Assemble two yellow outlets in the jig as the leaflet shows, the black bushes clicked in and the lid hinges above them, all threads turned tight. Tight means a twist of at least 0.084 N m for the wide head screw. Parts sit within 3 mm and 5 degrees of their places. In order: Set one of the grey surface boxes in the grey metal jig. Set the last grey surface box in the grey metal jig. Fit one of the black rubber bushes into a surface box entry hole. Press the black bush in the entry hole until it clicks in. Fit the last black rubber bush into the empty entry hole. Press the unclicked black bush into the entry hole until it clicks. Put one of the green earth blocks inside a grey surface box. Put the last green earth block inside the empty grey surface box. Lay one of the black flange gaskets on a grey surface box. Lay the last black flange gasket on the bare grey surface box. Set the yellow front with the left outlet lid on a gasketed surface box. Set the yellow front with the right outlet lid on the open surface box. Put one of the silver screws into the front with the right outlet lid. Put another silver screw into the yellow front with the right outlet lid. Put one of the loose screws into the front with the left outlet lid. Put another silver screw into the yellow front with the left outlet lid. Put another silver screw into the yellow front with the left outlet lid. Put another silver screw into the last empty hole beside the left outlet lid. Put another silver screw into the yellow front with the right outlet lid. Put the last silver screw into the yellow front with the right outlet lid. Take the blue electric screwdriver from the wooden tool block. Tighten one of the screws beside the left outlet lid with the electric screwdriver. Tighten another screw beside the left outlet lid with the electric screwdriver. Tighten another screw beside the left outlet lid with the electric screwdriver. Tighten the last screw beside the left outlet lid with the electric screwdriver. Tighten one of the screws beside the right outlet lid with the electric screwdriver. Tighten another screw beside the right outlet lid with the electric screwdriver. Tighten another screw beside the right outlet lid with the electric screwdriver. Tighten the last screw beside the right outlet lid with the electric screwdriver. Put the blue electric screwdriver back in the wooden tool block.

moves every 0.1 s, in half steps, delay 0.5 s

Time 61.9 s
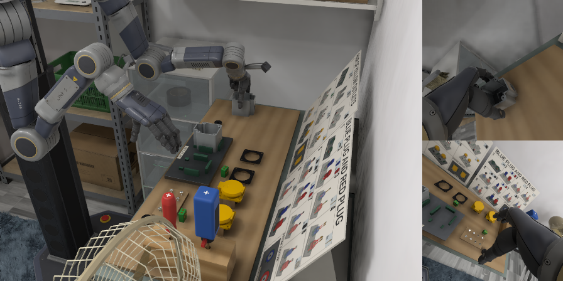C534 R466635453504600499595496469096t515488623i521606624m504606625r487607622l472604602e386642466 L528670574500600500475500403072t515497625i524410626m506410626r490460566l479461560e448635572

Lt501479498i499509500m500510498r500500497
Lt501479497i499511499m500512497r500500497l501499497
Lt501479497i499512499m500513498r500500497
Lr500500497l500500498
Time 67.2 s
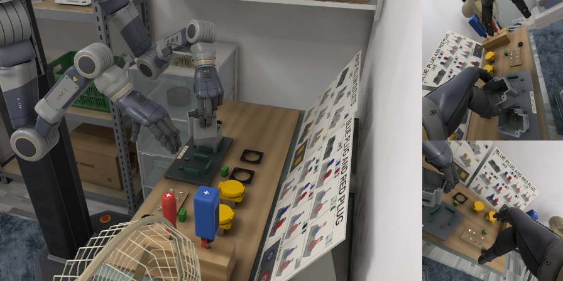C534 R466635453504600499595496469096t515488623i521606624m504606625r487607622l472604602e386642466 L493644496500600501491499600061t516491624i524415626m507415625r490458556l478458551e452633571

L491554484498518499500
L494562494498508499500
L496552499
L498534501500500500500
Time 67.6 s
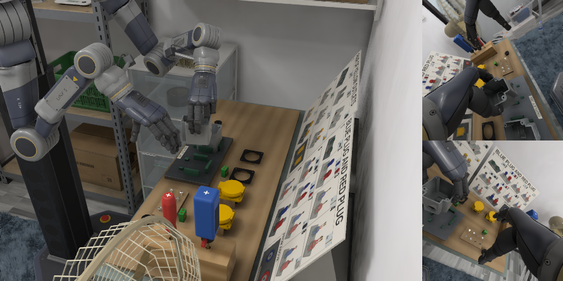C534 R466635453504600499595496469096t515488623i521606624m504606625r487607622l472604602e386642466 L489645487500600501523499597061t516491624i524415626m507415625r490458556l478458551e459629567

L499518502
L498508501
hold
L498502501
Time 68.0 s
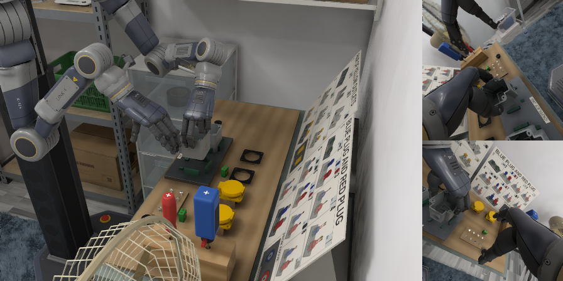C534 R466635453504600499595496469096t515488623i521606624m504606625r487607622l472604602e386642466 L488655485500600500532499595061t516491624i524415626m507415625r490458556l478458551e457630567

hold
hold
L499510504
L502518506499500502500e502500508
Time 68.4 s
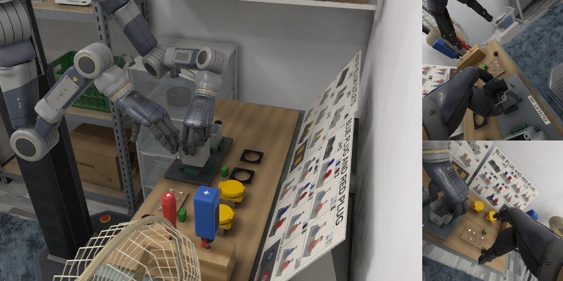C534 R466635453504600499595496469096t515488623i521606624m504606625r487607622l472604602e386642466 L488659485500600501532499595061t516491624i524415626m507415625r490458556l478458551e456631567

L499522504e502500508
L501522502
L499524502t502478498m499512498r500499500
L499524502
L499516502
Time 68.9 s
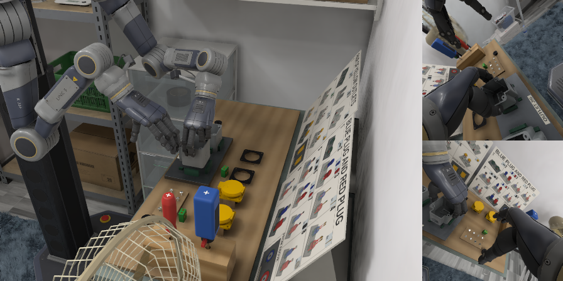C534 R466635453504600499595496469096t515488623i521606624m504606625r487607622l472604602e386642466 L488661485499600500532500595061t516491624i524415626m507415625r490458556l478458551e456631567

hold
hold
hold
Lt501489500i499505500m500506500
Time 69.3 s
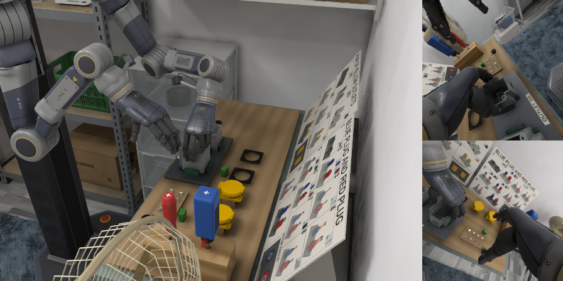C534 R466635453504600499595496469096t515488623i521606624m504606625r487607622l472604602e386642466 L488666485499600500532500595061t516491624i524415626m506415625r490457556l478458551e454632568

Lt500500499i500501500m500501500
Lt500501500i500499500m500499500
Lt500503500i500497500m500497500
Lt500503500i500496500m500497500
Lt500508500i500492500m500493500r500501502l500501501
Lt500508500i500493500m500492500r500500504l501503503
Lm500494500r500501504l501502505
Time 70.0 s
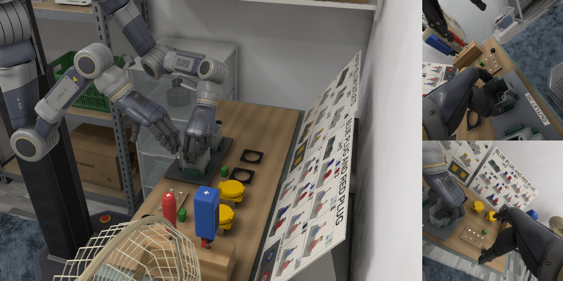C534 R466635453504600499595496469096t515488623i521606624m504606625r487607622l472604602e386642466 L488666485499600500532500595064t516493624i524413626m506413626r490457556l478458551e454632568

Lr500503504
Lr500502504l500500502
Lr500501505l500499503
hold
Ll500500502
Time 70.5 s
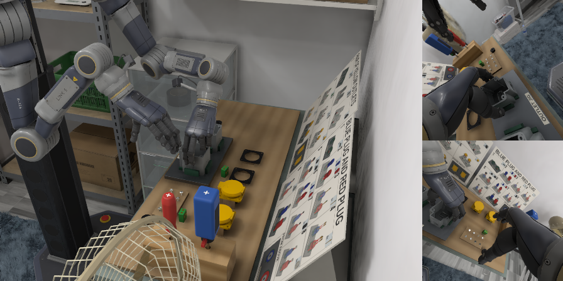C534 R466635453504600499595496469096t515488623i521606624m504606625r487607622l472604602e386642466 L488666486499600500532500595081t516501624i524405626m506405626r490458559l479461553e454632568

Ll500500501
hold
Rm500499500 Ll500500501
Ri498500500m500485500r500492501l500499501
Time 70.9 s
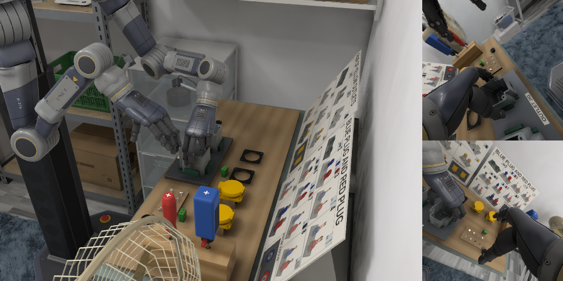C534 R466635453504600499595496469096t515488623i521606624m504606625r487607622l472604602e386642466 L488666486499600500532500595083t515502624i524405626m506404626r490460565l478460558e454632568

Ri496500500m500453485r500462496l502480507
Ri495500500m501445465r502437471l505448498 Ll501501501
Rm502459453r502447450l507438471
Ri498500500m502483465r502475452l505460452
Rr501496474l502487464
Rl500500483
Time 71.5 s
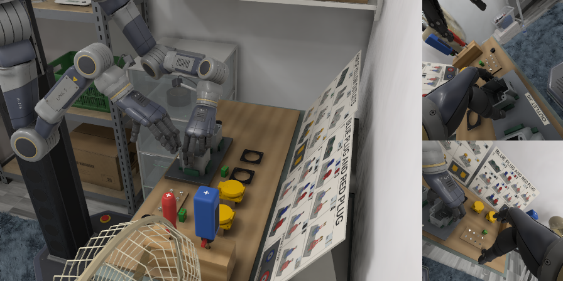C534 R466635453504600499595496469096t515488623i520606624m504596625r487601622l472603603e386642466 L488666486499600500532500595083t515502624i524405626m506404626r490460566l478460559e454632568

Rr500500498
R496512493502498499500t500508501i500492501m500500499r500500498l500501497 L498488501
R492532480504492499500t500512501i500489501 L498466501
R485554465506488500500t500513501i500488501 L502450499496500499500
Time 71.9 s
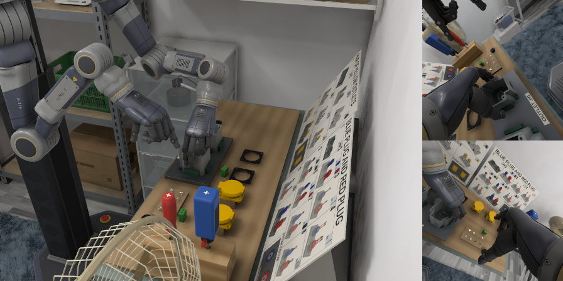C534 R466635453504600499595496469072t515488623i516605624m506544576r490540569l479538565e386642466 L488666486499600500532500595083t515502624i524405626m506404626r490460566l479461560e454632568

R482572453509484501500t500511497i500487491 L506444500485502500500
R481584445510482499500t500511491i500486486 L511450503476504503500
R481586443510480499500t501513483i501488484 L516462504468506506500
R482584447511482501500i501490491 L518476505464506507500
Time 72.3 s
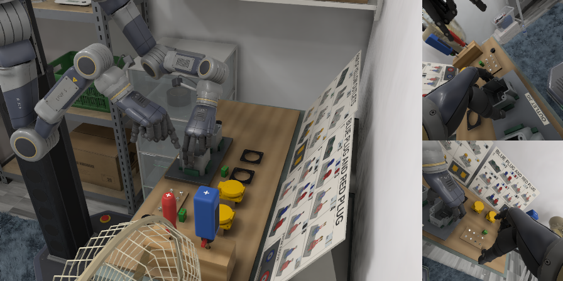C534 R466637452504600500595496470064t515492624i515600625m506543574r490540566l478539560e383642468 L488664486499600500532500595083t515502624i524405626m506404626r490460566l479461560e455631568

R483582453509484501500t500510491i500497496 L520488504462506507500
R488570466506488500500t500503497i500498499 L520498502462506507500
R493550485502494499500t500503499i500498500 L518504503464506505500
R497532497t500501499i501496499 L518510503464506507500
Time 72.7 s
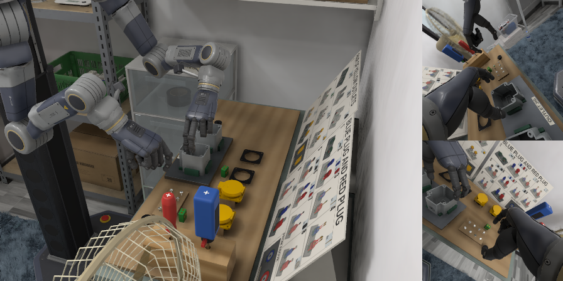C534 R462653442503600508598498482038t516509619i516581614m506543574r490540566l478539560e378642476 L490652485497599487534513593083t515502624i524405626m506404626r490460566l479461560e455631569

R498518501t500508498i501490497m500500498r500501498l501500498 L518516503462506507500
R499510502t500502499i500497499m499500500r500501500l501500500 L518520503464506507500
Rt501507498i501494498m500500498r500500498l501500498 L515524502471506507500
Rt500498501i499505502m500500501r500500501l500500501 L511522501478506505500
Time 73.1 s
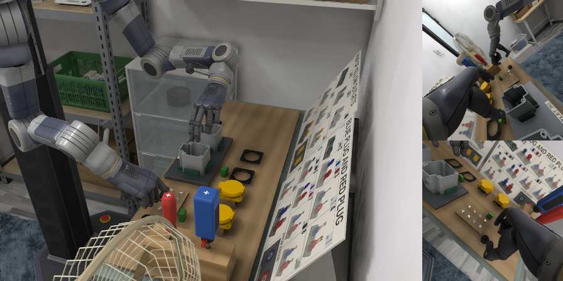C534 R459671433501599514600500493025t516519607i516574608m506543574r490540566l478539560e379642476 L495650484490590457537544582083t515502624i524405626m506404626r490460566l479461560e453633570

Rt500497501 L506514500488502502500
L500506500494500502500
L499502502498500501500
L499502502
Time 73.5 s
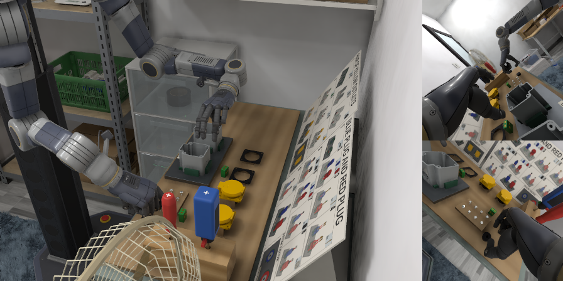C534 R459673433501599514600500493017t516523605i517568606m506543573r490541565l479539559e379642477 L499652484484576437537564568083t515502624i524405626m506404626r490460566l479461560e454632568

hold
L500502500
hold
hold
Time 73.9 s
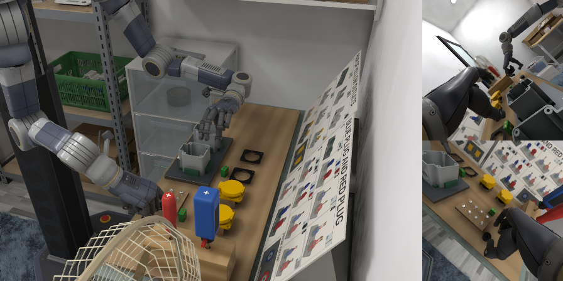C534 R459673433501599514600500493022t517521606i517572608m506543574r490540566l479539560e379642477 L500654484481570431537570561083t515502624i524405626m506404626r490460566l479461560e455631567

hold
hold
hold
R498516501
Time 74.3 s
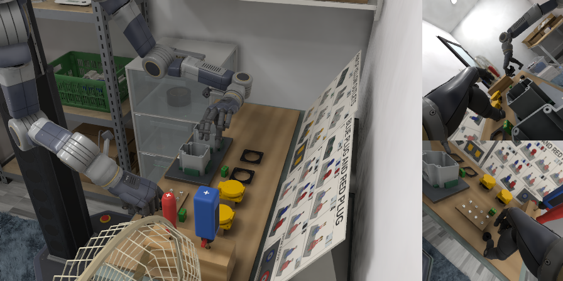C534 R459673433501599514600500493022t517521606i517572608m506543574r490540566l479539560e379642477 L500655484481570431537570561083t515502624i524405626m506404626r490460566l479461560e455631567

R499532498
R499538498
R500536500
R498530501
R498524501
R498522501
